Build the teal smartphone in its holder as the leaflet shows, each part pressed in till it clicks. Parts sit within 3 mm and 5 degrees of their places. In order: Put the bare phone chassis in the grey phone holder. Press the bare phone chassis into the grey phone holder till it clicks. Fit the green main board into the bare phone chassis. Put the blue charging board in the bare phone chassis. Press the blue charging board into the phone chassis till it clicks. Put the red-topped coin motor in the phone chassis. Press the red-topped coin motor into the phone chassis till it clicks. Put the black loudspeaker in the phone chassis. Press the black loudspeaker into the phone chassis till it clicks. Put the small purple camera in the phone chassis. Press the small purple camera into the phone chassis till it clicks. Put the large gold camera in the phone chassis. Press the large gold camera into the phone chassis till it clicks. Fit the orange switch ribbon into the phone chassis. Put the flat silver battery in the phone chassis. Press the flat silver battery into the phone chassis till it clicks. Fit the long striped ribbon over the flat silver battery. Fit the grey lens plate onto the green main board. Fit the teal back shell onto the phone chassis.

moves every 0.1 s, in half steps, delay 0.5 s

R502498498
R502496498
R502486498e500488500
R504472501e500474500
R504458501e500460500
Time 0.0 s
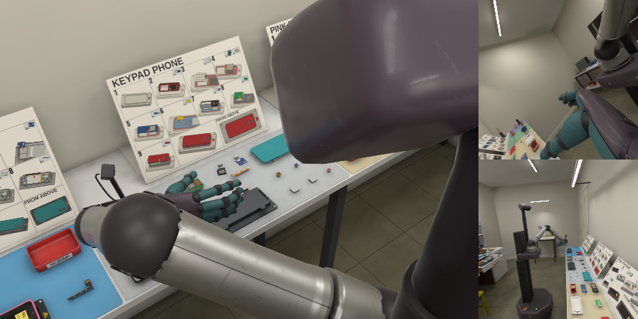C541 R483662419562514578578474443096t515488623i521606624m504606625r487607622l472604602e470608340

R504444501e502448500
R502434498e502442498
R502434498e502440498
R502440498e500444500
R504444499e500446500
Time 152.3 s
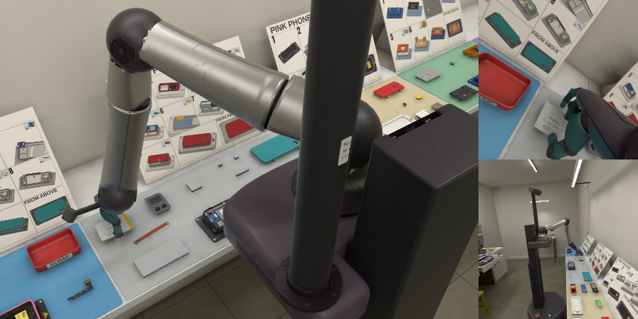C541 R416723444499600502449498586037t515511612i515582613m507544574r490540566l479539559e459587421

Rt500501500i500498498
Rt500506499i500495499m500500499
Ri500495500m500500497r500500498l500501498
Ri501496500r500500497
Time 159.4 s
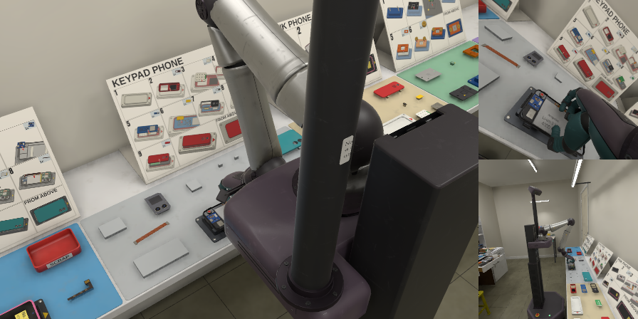C541 R492719454499600501443498582018t517523606i517569607m507544574r490540566l479539560e491588460

R500508500t500500501i499504501m500500502r500500501l500500501
R500508500t500499501
Ri499505502
Rt501498502
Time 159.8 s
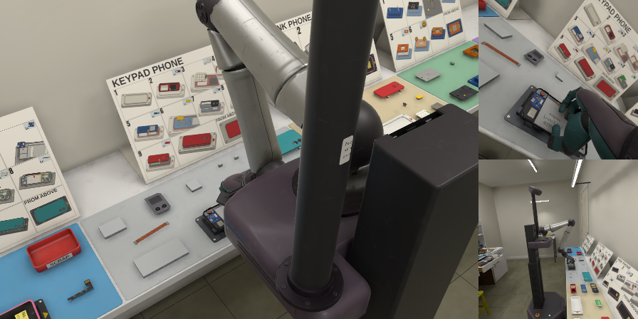C541 R492721454499600501443498582014t517526606i518566607m507544573r490540566l479539559e491590460

Ri499505503
Rt501498503
Ri499505503
R502502500t501495503i498508503
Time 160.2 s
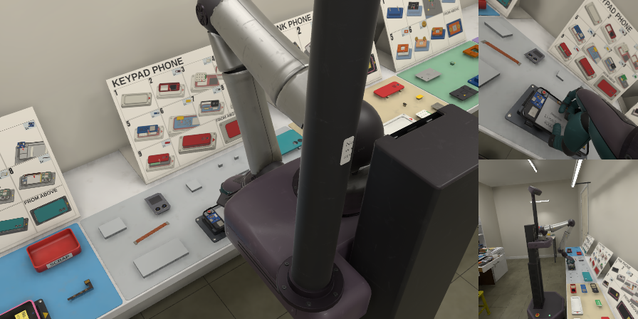C541 R492722454499600501443498582012t517528605i518565606m506544574r490540565l479539559e491591460

R502494500i498509503
R502486498t501494503i498509503
R502478498t501495502i499507502
R495470497t500499500i500503501
R483462494502498500500t500502498i501496498
R456462488t500506498i501493498
R422464480502496500500i501493498
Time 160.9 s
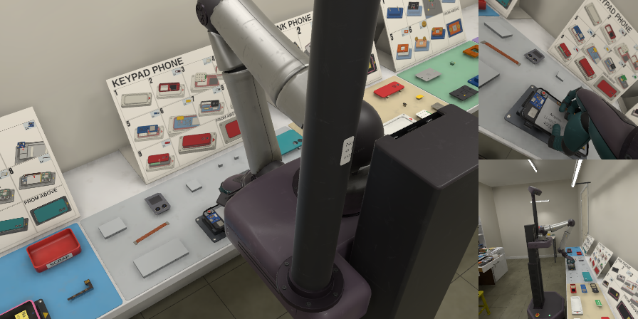C541 R492721454499600501443498582016t517525606i517569608m506544575r490540566l479539559e491590460

R385474472t500503500i501494500
R356484465502494502500i501495500
R339496459502494502500i501495500
R334508456502494502500t500501500i500497500
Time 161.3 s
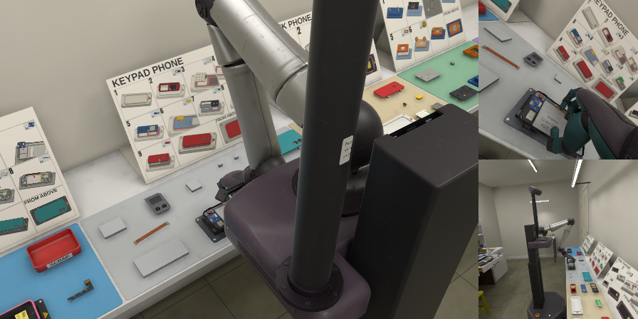C541 R491717454499600502443498582023t517522608i516575609m506544575r490540566l479539559e491586459

R343518458t500503500
R362528465502496502500t500500499i500499500
R398534473t500502499i500496499m500500499r500500499l500500499
R434538483502496500500t500502500i500499500r500500501l500499500
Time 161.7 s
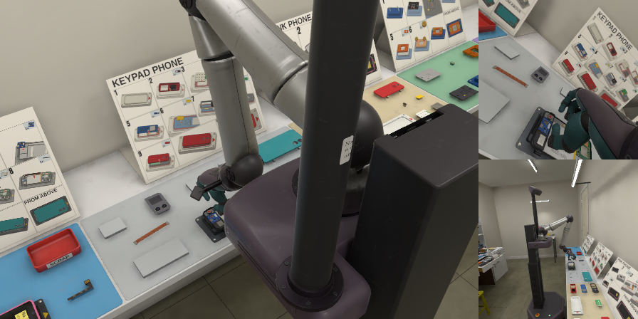C541 R476713451499600503441497581013t517527607i518566608m506544575r490540566l479539559e483578450

R465530490t500503499i500497498r500500499l500500499
Rt500501500i500502500r500500501l500500501
R496506499m500500501
Rt500500501
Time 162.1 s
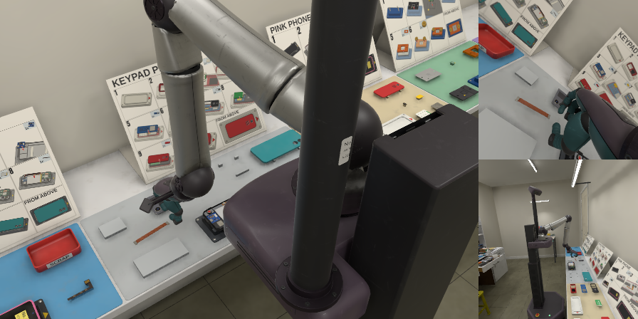C541 R450715445498600503439496579010t517529607i518564608m506544575r490540566l479539559e471578437

hold
hold
hold
hold
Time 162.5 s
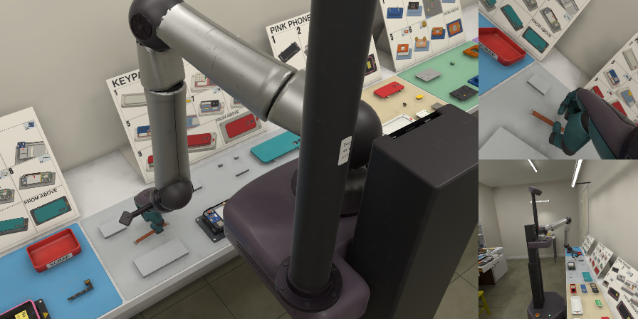C541 R441721442498600504438495578007t517531606i518561607m507544574r490540565l478539559e466583433

hold
R504506499
R504514499
R505526497
R502534498
R502534498
R502528498
R502516498
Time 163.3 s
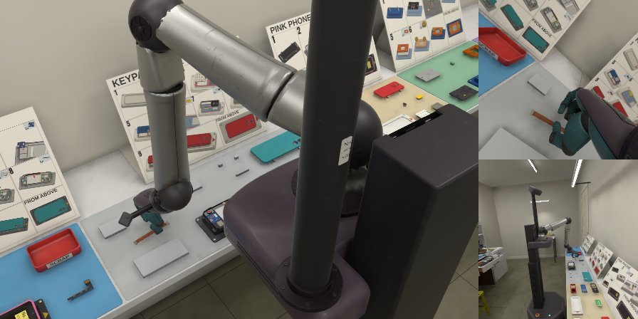C541 R441721442498600504438495578008t517531607i518563608m507544575r490540566l478539560e466584433

R502508498
hold
Rt500505500i500495500
hold
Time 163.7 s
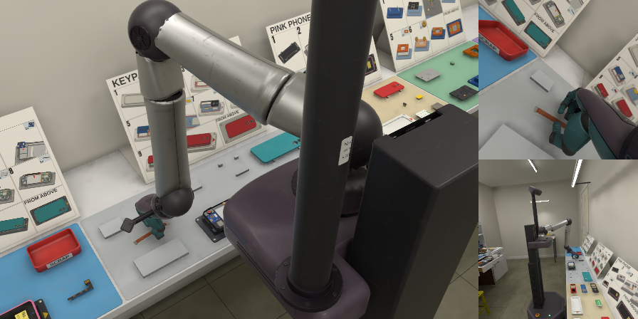C541 R441726442498600504438495578008t517531607i518563608m507544575r490540566l478539560e465589434

hold
Ri500496500
hold
Ri500498500
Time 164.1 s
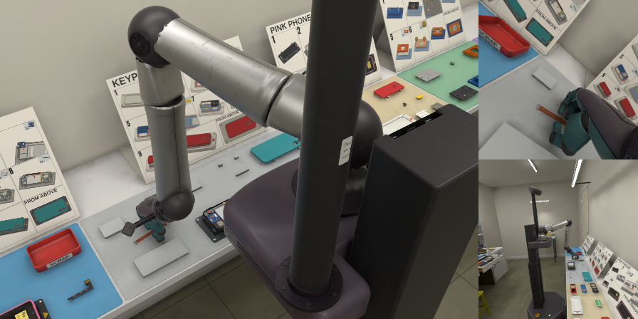C541 R441728442498600504438495578007t517531606i518563608m507544575r490540566l478539560e464591434

Rt500502500
Rt500499499i500498499m500500499r500500499l501500499
Rt501501498i501496498m500500497r500500497l501500497
hold
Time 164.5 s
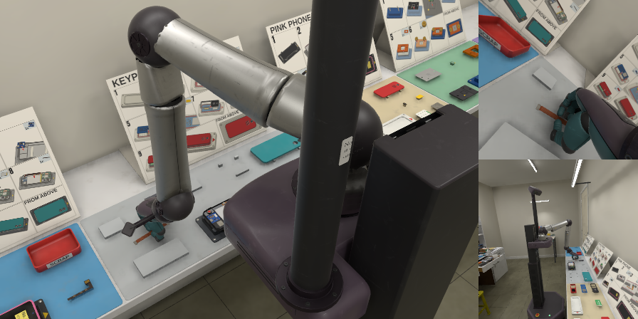C541 R441728442498600504438495578000t517535606i518558608m507544575r490540566l478539560e464591434

Rt501503499m500500497r500500497l501500497
Rm500500497r500500497l500500497
Rt500503500m500500497r500500497
R502496498m500500497r500500497l500500498
R502488498i500497499m500500497r500500497l500501498
R506476501m500500497r500501498
R514462503500502502500
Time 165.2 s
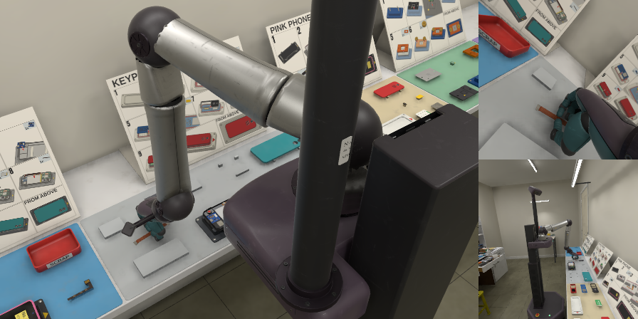C541 R441728442498600504438495578000t518536605i519555607m507544571r490540563l479539557e464591434

R531454509t500503499i501497499m500501498r500501499l500501499
R554454516500504502500
R582458527500506500500
R605462534500508500500i500496499r499501499e550470550
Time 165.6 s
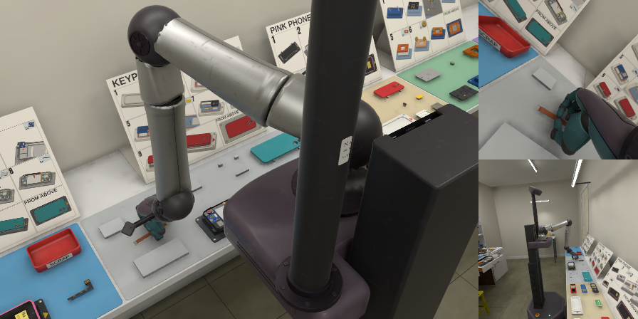C541 R441727442498600504438495578000t518536606i519555607m507544567r490540559l479540554e464591434

R627468539500508500500e560478563
R640474542500508500500e570488573
R646482543500508500500t500502499i500498498m500499501r500500501l500500501e571498574
R644490543500508500500i500498499m500499502r500500502
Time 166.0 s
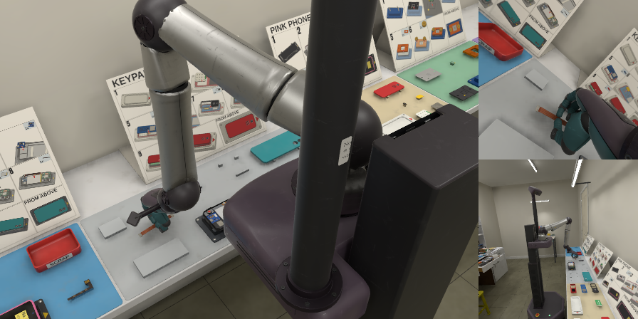C541 R446721443497600504439495579000t518537606i519555608m507545565r490541558l478541552e467585435

R631500538500508500500t500501500i500499499m500499503r500499503l501499502
R610510531500508500500m500500503r500499503l501499503
R581518522m500500503r500499503
R550524513500504500500t501500500m500500503l500499502
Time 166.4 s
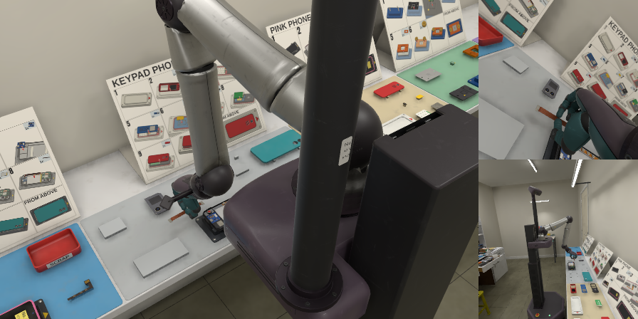C541 R466716450497600504442495582000t517536606i519554608m507545565r490542557l478541552e476581444

R527522506m500500503r500500502l500499502
hold
Rm499500502r500500502
hold
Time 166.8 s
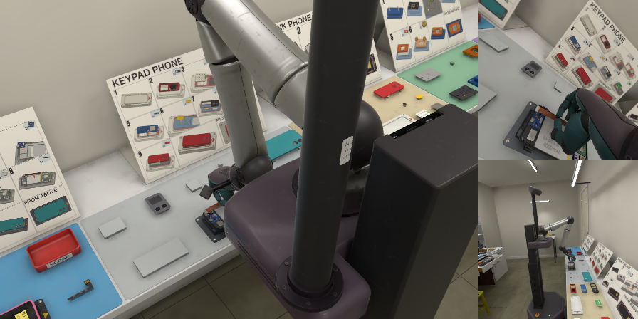C541 R486716456498600504446495584000t517537606i519554608m507544568r490541561l479540555e487583455

Rl501500501
Rm500500501
hold
hold
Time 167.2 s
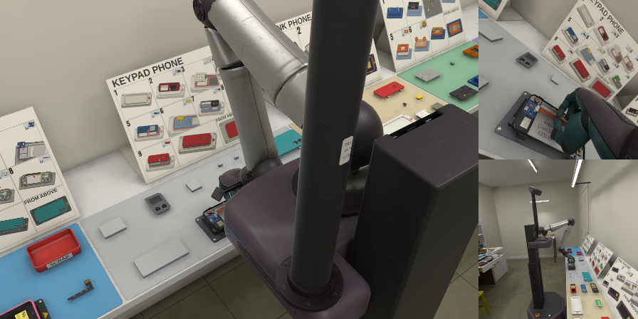C541 R491719457498600504447495585000t518536606i519554608m507544571r490541563l478539557e490588459

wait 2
R498500502493504496500
R497502503489508493500
R497502503489508493500
R500502500
R500504500
R500506498
R502508498
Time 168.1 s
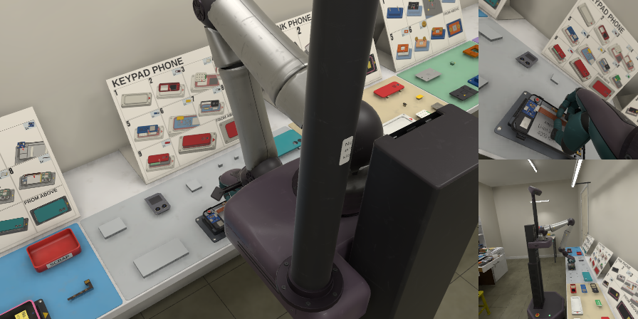C541 R490719457499600503448497585000t518536606i519554608m506543572r490541564l479539558e490587459

R502506498
R502504500
R502504500t500499500i500500499
Ri500502500m500500501r500500501
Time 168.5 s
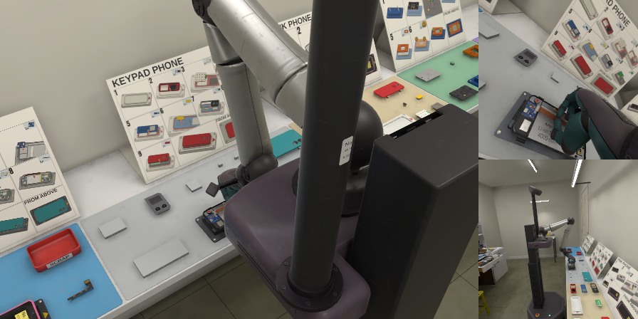C541 R490720457501600499450501587000t518536606i519554608m506543572r490541564l479539558e490585458

Rt500496500i499506500l500500501
Rt500495501i499508500m500500502
Rt500496500i499508500r500500501l500500501
Rt500498500i499506500
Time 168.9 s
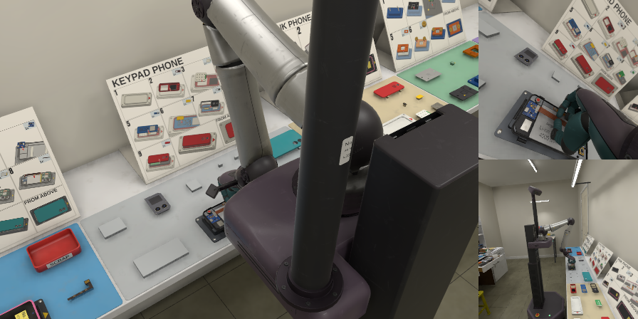C541 R490721458501600499450501587000t518536606i519554608m506543572r490541564l479539558e490586458

Ri500502501
R502498498
Ri500499500
R502492498
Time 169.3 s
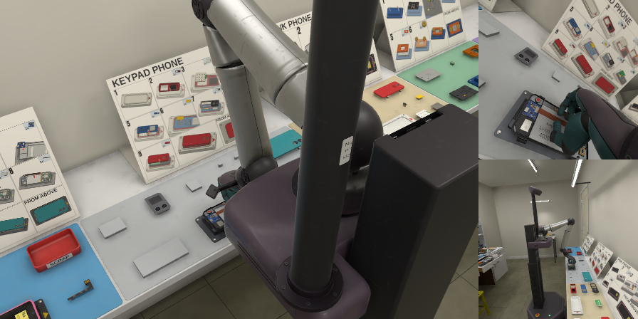C541 R490721458501600499450501587005t518532606i518560607m506543574r490541565l479539559e490587458

R503486497
R514484485498496500500
R525486473496492499500
R524492475
hold
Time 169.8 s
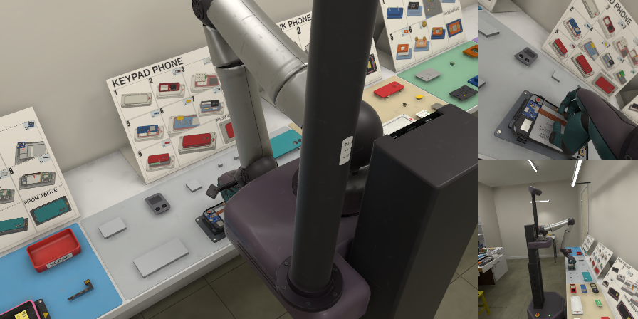C541 R490721458501600499450501587007t518531606i518564608m506543574r490541566l479539559e490587458

hold
hold
hold
hold
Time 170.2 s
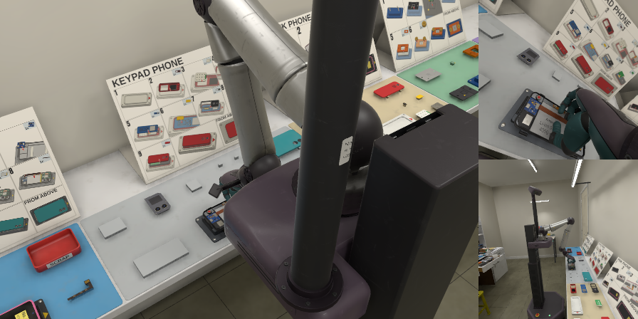C541 R491719456501600498449502586007t518531606i518564608m506543574r490541566l479539559e490585458

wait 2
R502504498
R502506498
R502508498
R502508498
R502508498
R502506498
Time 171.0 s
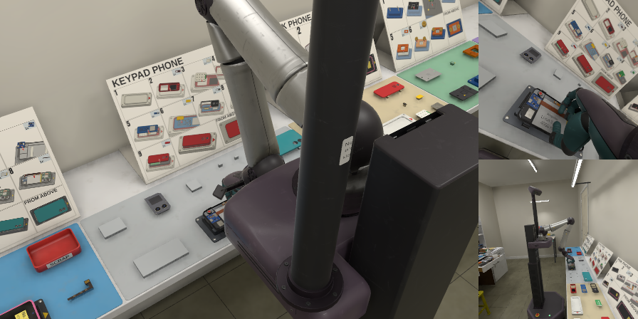C541 R493719454502600497447503585007t518531606i518564608m506543574r490541566l479539559e491585459

R502506498
R502506498
hold
hold
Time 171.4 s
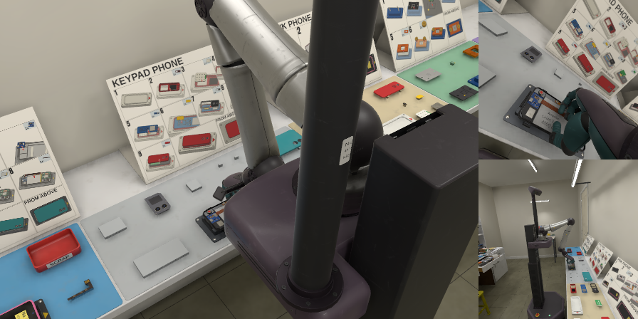C541 R493720454502600497447503585007t518531606i518564608m506543574r490541566l479539559e491586459

hold
R502496498i500499501
R502488498
R502480498i500499501
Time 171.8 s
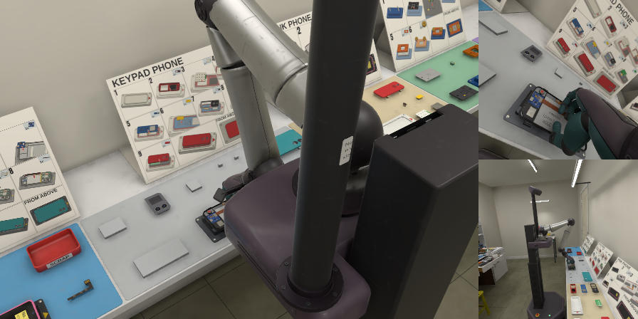C541 R493721454501600497447503585007t518531606i518563607m506543574r490541566l479539559e491588459

R500474498
R496472499500508500500
R490472500500518500500t500498500i500503500
R475472502502534500500
R460472505502548500500t499495500i499505499
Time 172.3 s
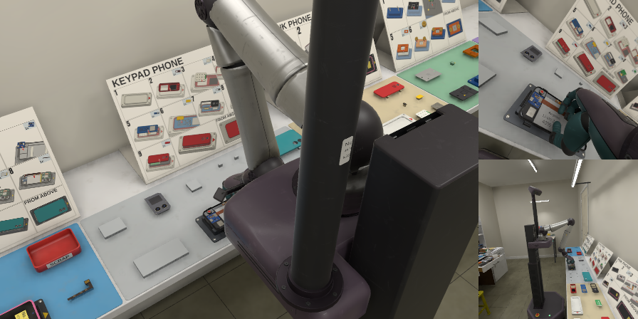C541 R493721454502600497447503585007t518531606i518563608m506543574r490541566l479539559e491587459

R439476509504562501500
R422480511504570501500t499494500i499505500
R409486510504576501500t500496500
R404490509502578500500t500495500i500504500
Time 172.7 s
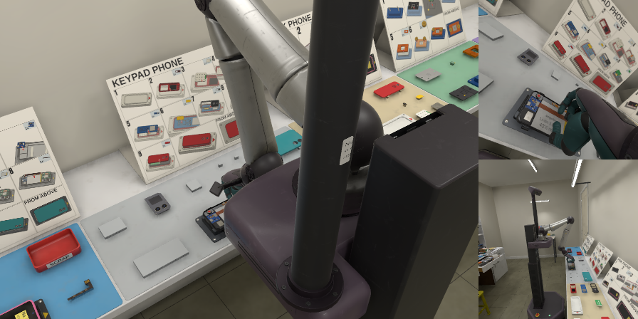C541 R492716454502600497452503588008t518530606i518564608m506543574r490541566l479539559e491583458

R400496508502578500500t500497500i500503500e445492434
R398502508502578500500e458508458
R398508508502578500500e471528483
R402512508500580498500
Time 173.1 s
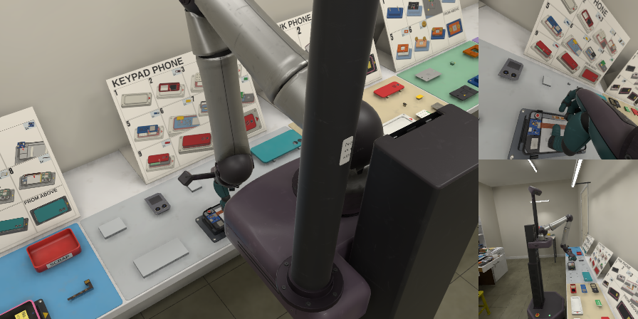C541 R483713456500600499484501599016t517525606i517569608m506543574r490541566l479539559e484576450

R406518509500578498500
R412524507500576498500
R429528506500570498500
R444530504500560498500
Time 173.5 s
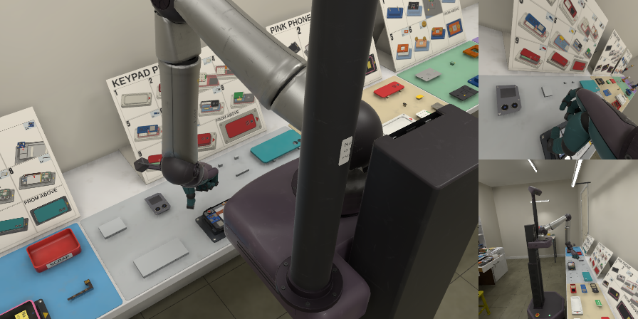C541 R466712458500600501527499596022t517521606i517573608m506543574r490541566l479539559e475574439

R465528502500546500500
R481524502500532500500
R494516501
hold
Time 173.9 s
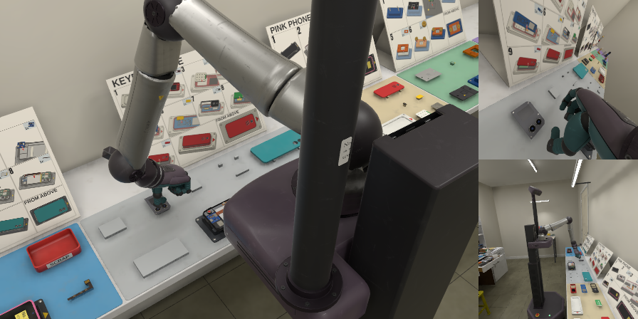C541 R451715460501600502565498576022t517521606i517573608m506543574r490541566l479539559e471583439

hold
hold
hold
hold
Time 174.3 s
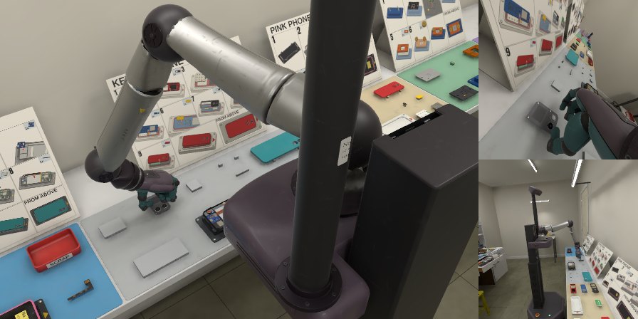C541 R444720461502600501582497557022t517521606i517573608m506543574r490541566l479539559e469594441

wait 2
R502502498
R504508499
R504518499
R505524497
R505524497
R504518499
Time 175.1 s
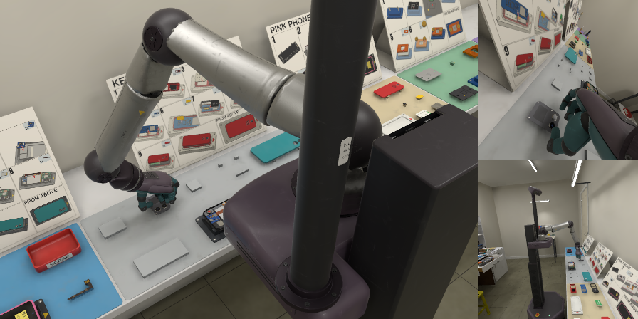C541 R444721461502600501583497556022t517521606i517573608m506543574r490541566l479539559e469595441

R502512500
R502506500
hold
hold
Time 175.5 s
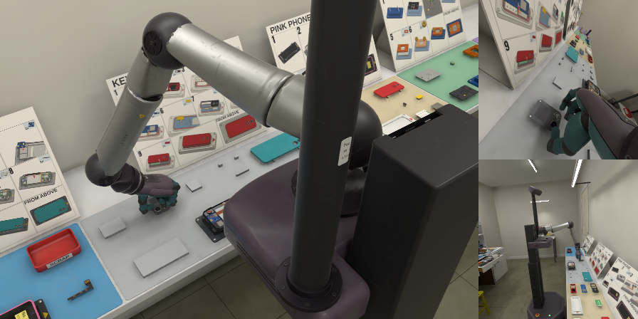C541 R444724460502600501583497556022t517521606i517573608m506543574r490541566l479539559e468597441

Rt500505500i500495500
hold
Ri500495500
Rt500498500i501495500
